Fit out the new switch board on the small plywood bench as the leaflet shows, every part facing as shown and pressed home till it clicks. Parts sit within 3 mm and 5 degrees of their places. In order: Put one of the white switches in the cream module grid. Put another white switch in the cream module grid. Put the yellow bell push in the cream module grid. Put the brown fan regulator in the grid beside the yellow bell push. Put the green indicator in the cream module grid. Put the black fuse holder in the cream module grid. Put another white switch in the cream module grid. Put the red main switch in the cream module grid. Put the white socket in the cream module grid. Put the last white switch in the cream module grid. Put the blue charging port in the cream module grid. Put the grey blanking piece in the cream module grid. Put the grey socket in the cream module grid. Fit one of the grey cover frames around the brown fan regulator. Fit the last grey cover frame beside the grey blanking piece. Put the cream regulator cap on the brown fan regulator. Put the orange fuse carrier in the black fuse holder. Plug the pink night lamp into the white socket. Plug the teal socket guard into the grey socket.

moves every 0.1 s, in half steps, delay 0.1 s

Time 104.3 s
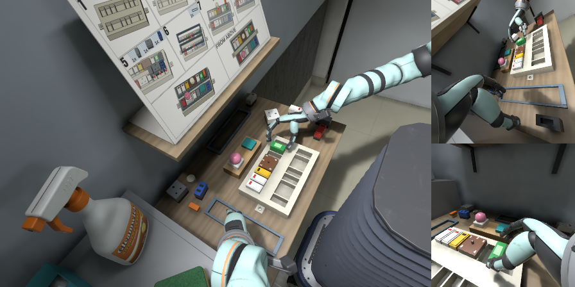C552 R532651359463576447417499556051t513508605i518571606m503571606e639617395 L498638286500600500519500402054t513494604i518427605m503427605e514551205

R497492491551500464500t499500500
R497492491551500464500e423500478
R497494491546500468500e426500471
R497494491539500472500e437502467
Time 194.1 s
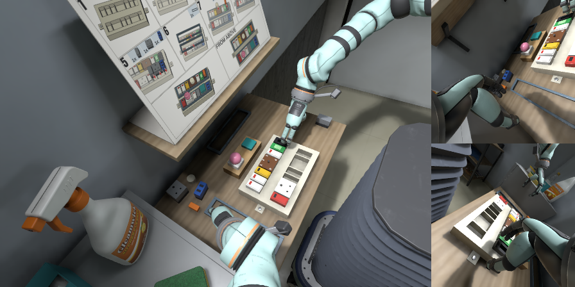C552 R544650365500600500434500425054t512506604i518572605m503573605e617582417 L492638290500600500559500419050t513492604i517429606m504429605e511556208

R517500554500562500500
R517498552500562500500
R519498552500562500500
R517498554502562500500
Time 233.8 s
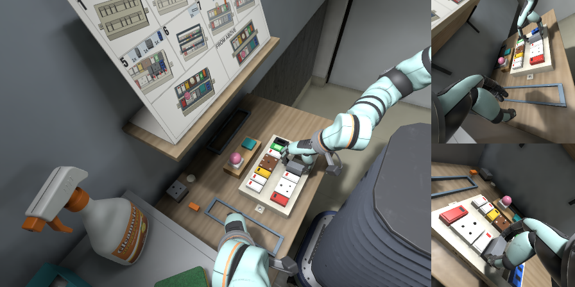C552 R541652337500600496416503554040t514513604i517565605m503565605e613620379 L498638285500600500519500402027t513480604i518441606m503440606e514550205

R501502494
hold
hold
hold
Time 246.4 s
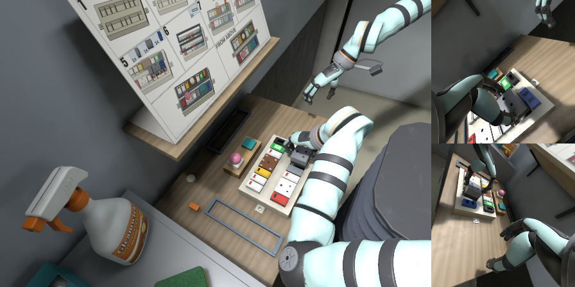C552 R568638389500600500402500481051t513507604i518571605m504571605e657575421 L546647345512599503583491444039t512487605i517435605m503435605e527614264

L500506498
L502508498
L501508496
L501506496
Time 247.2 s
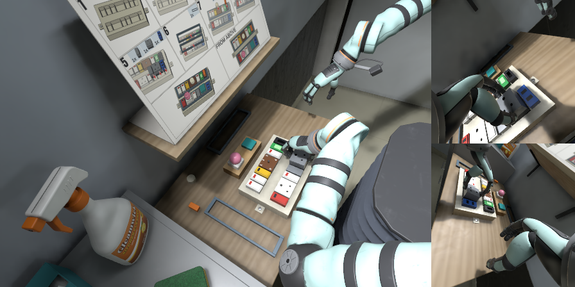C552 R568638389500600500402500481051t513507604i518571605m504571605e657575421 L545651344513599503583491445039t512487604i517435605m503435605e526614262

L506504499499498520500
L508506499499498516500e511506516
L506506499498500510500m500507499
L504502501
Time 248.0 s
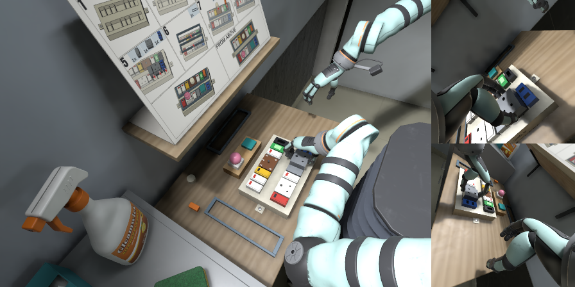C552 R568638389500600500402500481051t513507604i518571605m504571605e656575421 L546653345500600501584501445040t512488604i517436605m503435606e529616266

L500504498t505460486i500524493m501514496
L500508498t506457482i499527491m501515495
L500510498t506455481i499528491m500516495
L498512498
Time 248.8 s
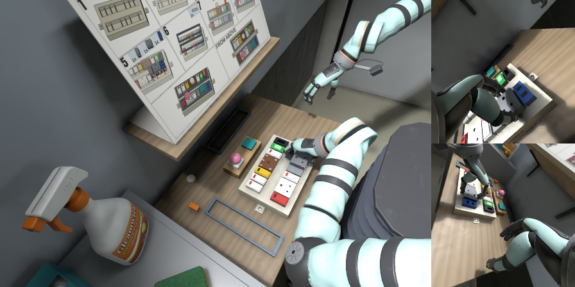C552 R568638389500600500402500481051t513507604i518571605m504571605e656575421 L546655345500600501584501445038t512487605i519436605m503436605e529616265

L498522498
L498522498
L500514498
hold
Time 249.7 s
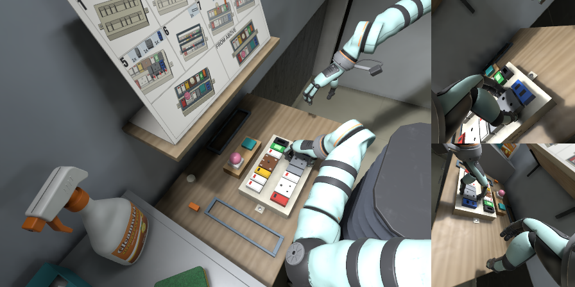C552 R568638389500600500402500481051t513507604i518571605m504571605e656575421 L546657345500600501584500445038t512487604i519436605m503436605e529616265

hold
R498496498t500499500i500501500 Lt505457482
R486496498500504500500t500494500i500506500m500506500 Lt502478495i499514497m500508498
R470498499500510500500t500492500i500509500m500508500 L500496498t500501500i500501500m500501500
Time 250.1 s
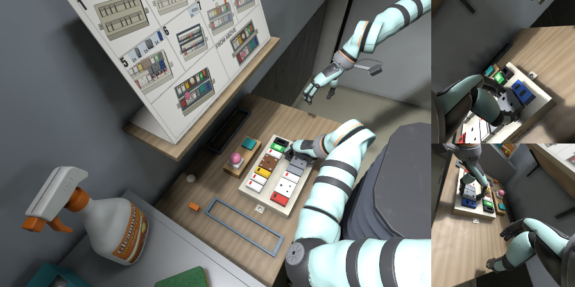C552 R568638389500600500402500481052t513507604i518571605m504571605e656575421 L546657344500600501584500445038t512487605i519436605m503436605e530616265

R451498500502516502500t500493500i500507500 Li500499500m500499500
R438498497501520504500 L500494498t500501500i500498500m500498500
R421496496503524505500 Lt500501500i500498500m500498500
R409496496505528505500 L500492498t500502500i500497500m500497500
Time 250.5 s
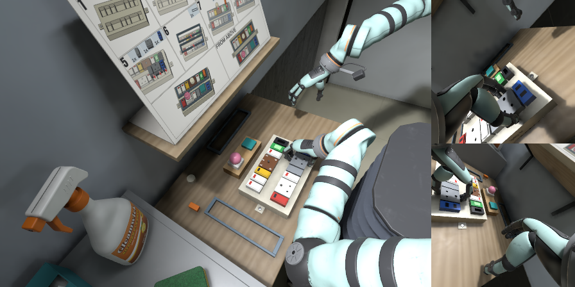C552 R556639390498600500400498494068t513499604i518579605m504579605e648582421 L546656345500600501584501445044t512490605i519434606m503434605e530616265

R403496497505530507500 L500482498t501506500i500493500m500494500e495494505
R401496497506530511500 L500470498t501503500i499495500m500496500
R403496495508530514500 L500452498t500501500i499499500m501499500
R405498496509530518500 L499438494500502500500t500498500i499501500
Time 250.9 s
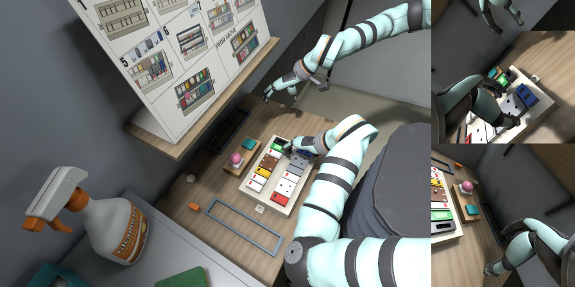C552 R534638390494600504402493516068t513499604i518579605m504579605e630592415 L546652345500600501584501445053t513494605i519428606m503429605e529615266

R405498496509530520500 L485432479500508500500e484490487
R405496496510530522500 L470438460498514500500e460476464
R406496494510528526500 L454462439498522500500e437458432
R408500494510528526500 L442486427500528500500e426440402
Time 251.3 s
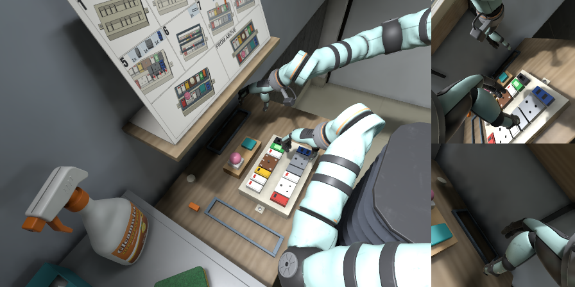C552 R513638390481597512410478537068t513499604i518580605m504579605e614601405 L542639339501600501579500438051t513493605i518429606m504430605e526614262

R411510497506526521500 L437496422500530500500e433426387
R421520496502524514500 L435498420498530500500e450418382
R449536499493516495500 L437496422498530500500e466412380
R480548500484506477500 L439496422500530500500e480406385
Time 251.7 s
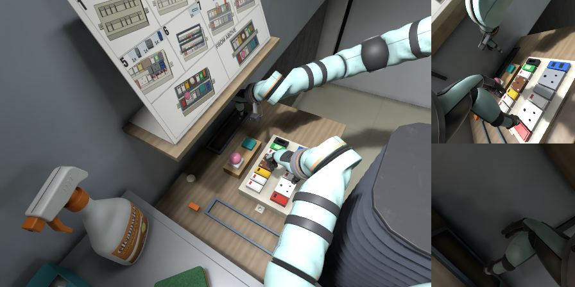C552 R494642389474595518421468552068t513499604i518580605m504579605e598604391 L527638322500600500563500422050t513493605i518429606m504430605e512599238

R495544503482500475500 L439498422500530500500e492402393
R499534504485500481500 L438500424500530500500e504402407
R502520502490500488500 L438498424500530500500
R504508501493500493500 L440496424500530500500
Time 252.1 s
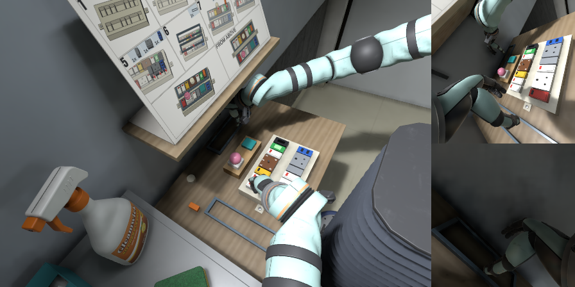C552 R493652389490599506418488556068t513499604i518580605m504579605e590600386 L514638305500600500543500410050t513493605i518429606m504430605e511578215

R504502501 L445496431500526500500
L452496439500524500500
L462498451500520500500
L470498464500514500500
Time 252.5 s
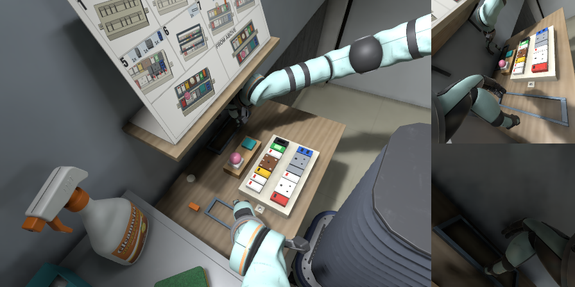C552 R493653389493600504418491556068t513499604i518580605m504579605e589599385 L502638290500600500525500403050t513493605i518429606m504430605e514559204

L481496478500508500500
L490496488500504502500
hold
hold
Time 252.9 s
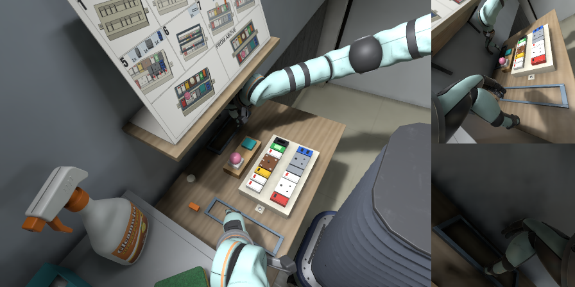C552 R493653389493600504418491556068t513499604i518580605m504579605e589599385 L497638285500600500520501402050t513493605i518429606m504430605e515554203

L504496501
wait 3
L506498501
L506498503500502500500
R504496501
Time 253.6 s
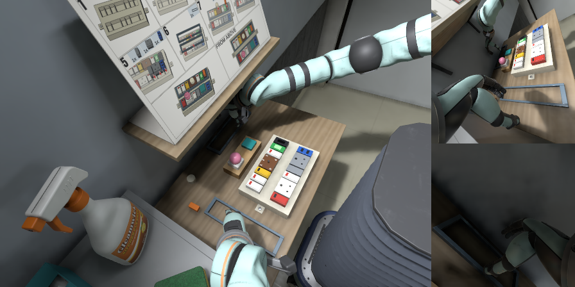C552 R493653389493600504418491556068t513499604i518580605m504579605e589599385 L498638285500600500520500402050t513493605i518429606m504430605e515554203

L504496501
hold
hold
R502504500500500498500
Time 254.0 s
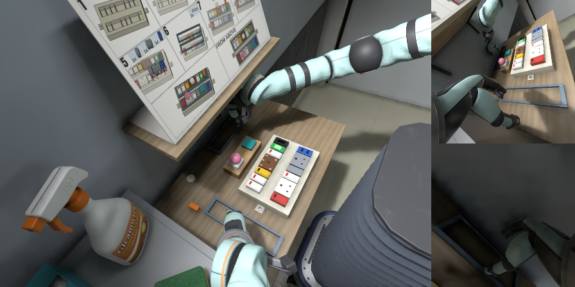C552 R493653389493600504418491556068t513499604i518580605m504579605e589599385 L498638286500600500519500402050t513493605i518429606m504430605e515554203

R502512500499500496500
R502518500497500495500
R504522503497500495500
R504526503497500495500
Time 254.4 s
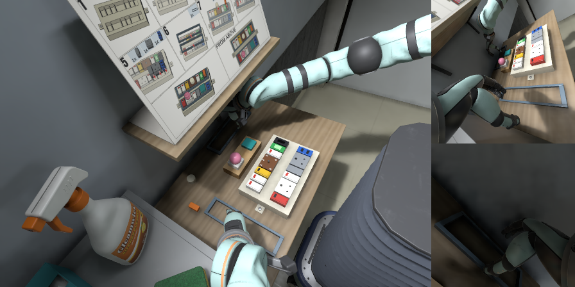C552 R493657389496600503417495556068t513499604i518580605m504579605e587599383 L498638286500600500519500402050t513493605i518429606m504430605e515554203

R504528501497500495500
R504524501
R502518500498500498500
R502512500498500498500
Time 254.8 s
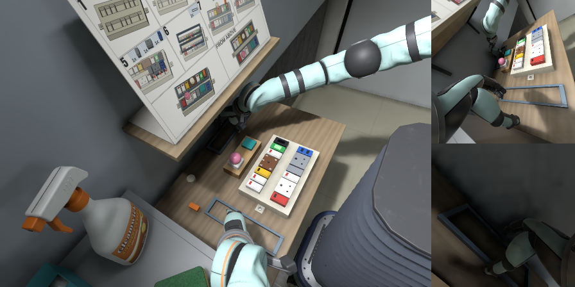C552 R493663389499600501417498556068t513499604i518580605m504579605e585598380 L498638286500600500519500402050t513493605i518429606m504430605e515554203

R504506501498500498500
R504502501
hold
hold
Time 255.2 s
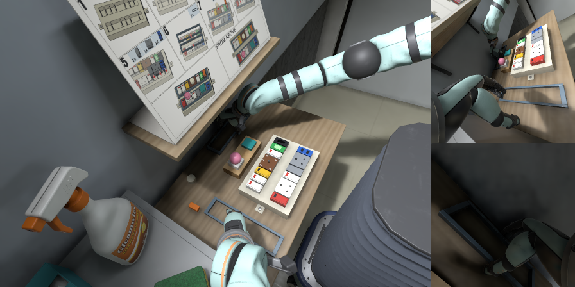C552 R493665389500600500417500556068t513499604i518580605m504579605e583598378 L498638286500600500519500402050t513493605i518429606m504430605e515554203

Rm499501500
Rt500503500i500498500m499497500
Rt500505500i500496500m500495500
Rt500505500i500496500m500495500
Rt500505500i500496500m500495500
Rt500505500i500496500m500495500
Rt500501500i500496500m500499500
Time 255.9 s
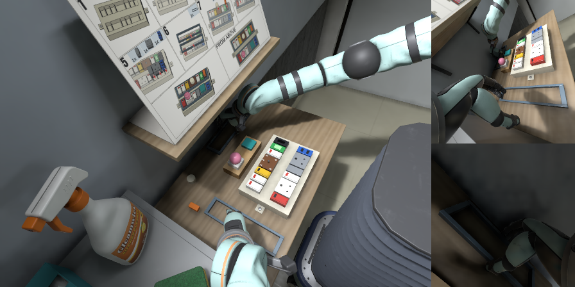C552 R493665389500600500417500556058t513504604i518575605m503574605e583598378 L498638286500600500519500402050t513493605i518429606m504430605e515554203

Ri500495500
Rt500506500i500498500m500498500
Rt500515500i500494500m500495500
Rt501523498i500489499m500493499
Rt501522498i500487499m500492499
Rt501522497i499486499m500491499
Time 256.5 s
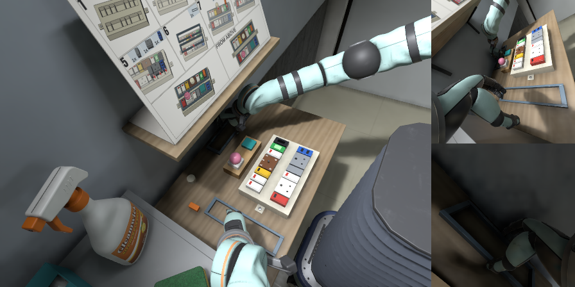C552 R493665389500600500417500556054t513506605i518572605m503573605e583598378 L498638286500600500519500402050t513493605i518429606m504430605e515554203

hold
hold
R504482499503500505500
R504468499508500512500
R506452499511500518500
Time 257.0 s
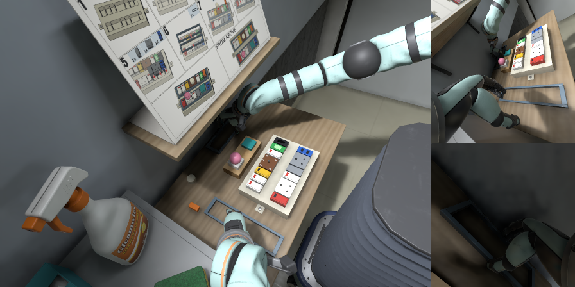C552 R493664389499600501417499556054t513506604i517572605m503573605e584598379 L498638286500600500519500402050t513493605i518429606m504430605e515554203

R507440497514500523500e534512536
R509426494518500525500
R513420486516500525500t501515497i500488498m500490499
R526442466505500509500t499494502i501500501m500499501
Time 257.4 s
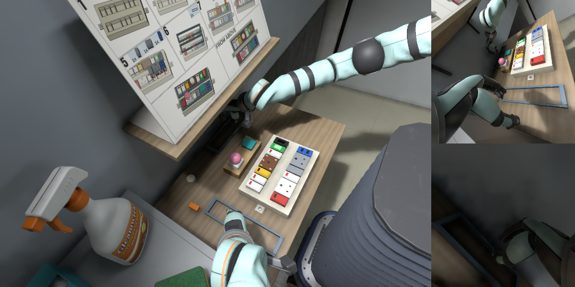C552 R493651389483598512419479555024t514526602i517560604m503565604e593602387 L498638286500600500519500402050t513493605i518429606m504430605e515554203

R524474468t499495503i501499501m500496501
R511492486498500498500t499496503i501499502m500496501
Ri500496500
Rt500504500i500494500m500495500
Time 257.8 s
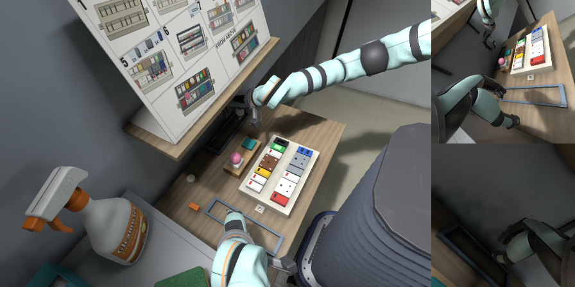C552 R497644384479597514420475554021t513524604i518556605m503559605e597604388 L498638285500600500519500402050t513493605i518429606m504430605e515554203

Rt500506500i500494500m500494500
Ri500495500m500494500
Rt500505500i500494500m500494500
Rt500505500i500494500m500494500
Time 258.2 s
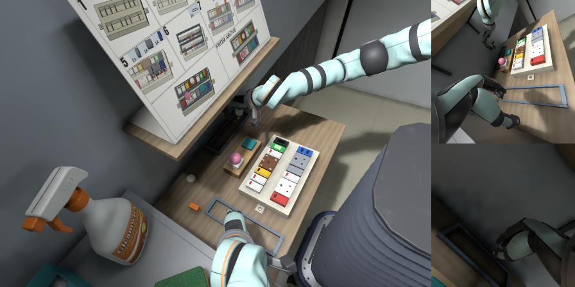C552 R497644384480597514420475555009t513529605i518549606m503552606e596604388 L498638286500600500519500402050t513493605i518429606m504430605e515554203

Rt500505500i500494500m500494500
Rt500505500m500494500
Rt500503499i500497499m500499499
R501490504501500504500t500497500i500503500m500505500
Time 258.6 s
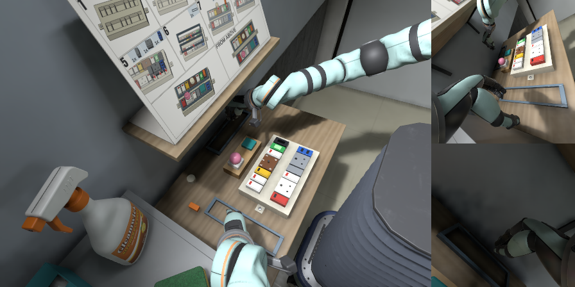C552 R497644384480597514420475554000t513534605i518544606m503545606e596604388 L498638286500600500519500402050t513493605i518429606m504430605e515554203

R499482508505500507500t500481501i501519502m500520502
R491488515505502507500t500468500i500529501m500529501
R481500525503502507500t500469499i499529499m500528499
R482520523497500495500i499520497
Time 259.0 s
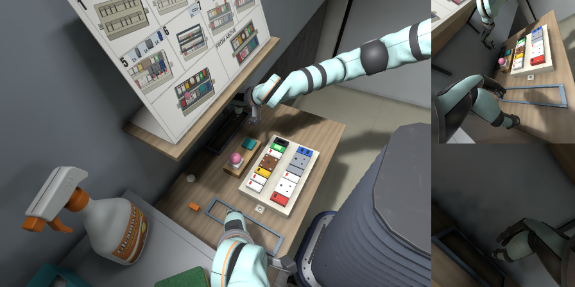C552 R495642386476596516421471554030t513519606i519560608m503562607e596604388 L498638286500600500519500402050t513493605i518429606m504430605e515554203

R490538512487500481500t500491499
R497538504485500479500i500504499
R502528502487500481500
R502518500490500486500
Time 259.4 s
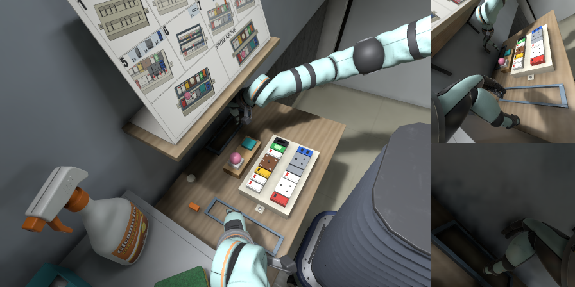C552 R492650389486598510419483556068t513499605i518579605m503579605e591601386 L498638286500600500519500402050t513493605i518429606m504430605e515554203

R502510500495500493500
R504502501498500498500
hold
hold
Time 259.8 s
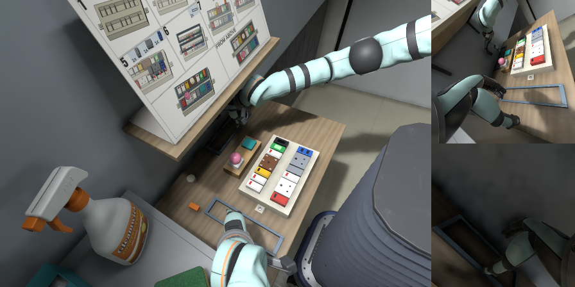C552 R493653389492600505418491557068t513499605i518580605m503580605e589599384 L498638286500600500519500402050t513493605i518429606m504430605e515554203

hold
R502498500
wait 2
R504504501498500498500
R504512501
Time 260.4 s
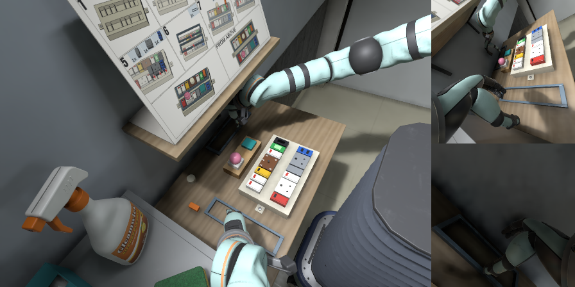C552 R492653389492600505418491557068t513499605i518580605m503580605e589599384 L498638286500600500519500402050t513493605i518429606m504430605e515554203

R502518500496500497500
R502522500497500495500
R502526500497500495500
R502526500497500495500
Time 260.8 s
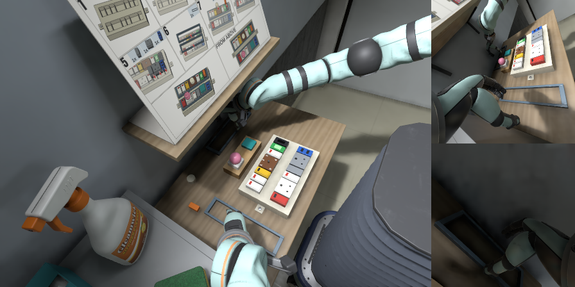C552 R493658389495600503418495557068t513499605i518580605m503580605e587599382 L498638286500600500519500402050t513493605i518429606m504430605e515554203

R502524500497500495500
R502520500497500495500
R504512501
R504506501498500500500
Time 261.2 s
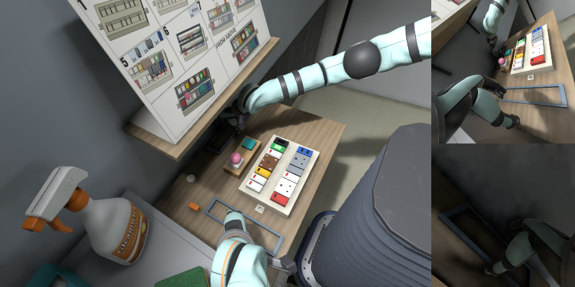C552 R492664389499600500418499557068t513499605i518580605m503580605e584598378 L498638286500600500519500402050t513493605i518429606m504430605e515554203

hold
hold
hold
Rt500504500i500494500m500495500
hold
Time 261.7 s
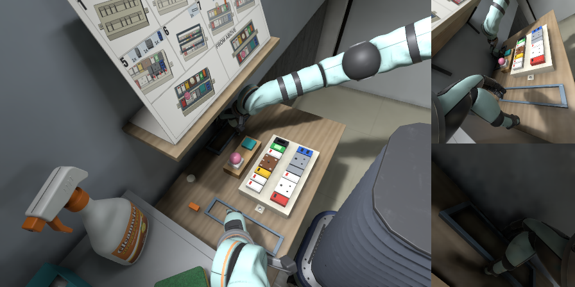C552 R493665389500600500418500557068t513499605i518579605m503579605e583598377 L498638286500600500519500402050t513493605i518429606m504430605e515554203

Rt500504500i500494500m500495500
Rt500504500i500494500m500495500
Ri500494500m500495500
Rt500499500i500499500m500495500
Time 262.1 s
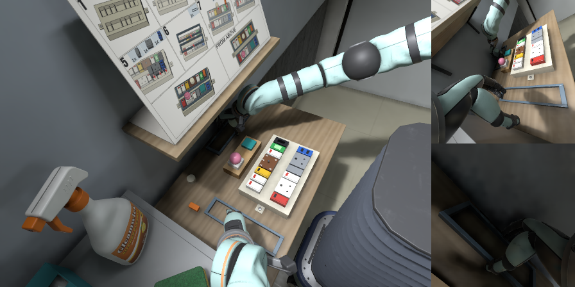C552 R493665389500600500418500557057t513503605i518572605m503573605e583598377 L498638286500600500519500402050t513493605i518429606m504430605e515554203

Rt500504500i500497500m500499500
Rt500513500i500493500m500498500
Rt501522499i500488499m500496499
Rt501522498i500487499m500494499
Rt501522498i499485499m500492499
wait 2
R504484499503500505500
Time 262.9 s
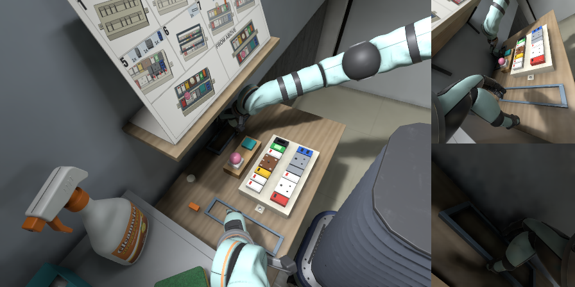C552 R493665389500600500418500557054t513505605i518571605m503572605e583598377 L498638286500600500519500402050t513493605i518429606m504430605e515554203

R504468499508500512500
R506452499511500516500e530512536
R506438499515500521500e534510538
R509424495518500525500
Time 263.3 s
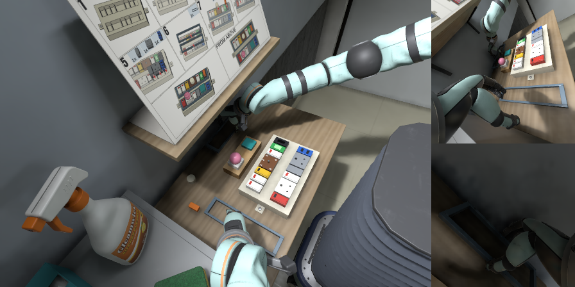C552 R492659389492600505418491557054t513505605i517571605m503571605e588600382 L498638286500600500519500402050t513493605i518429606m504430605e515554203

R512418488518500525500
R527440462506500509500
R542468436494502489500
R546484423487500480500e504520478
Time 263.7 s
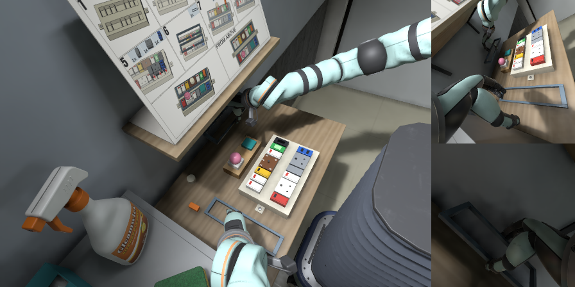C552 R495644385478596515421474555054t513505605i517571605m503571605e595604387 L498638286500600500519500402050t513493605i518429606m504430605e515554203

R549492419486500477500e503520472
R551498418487500480500e503524462
R553498418489500480500e506528456
R553498418491500482500e507530450
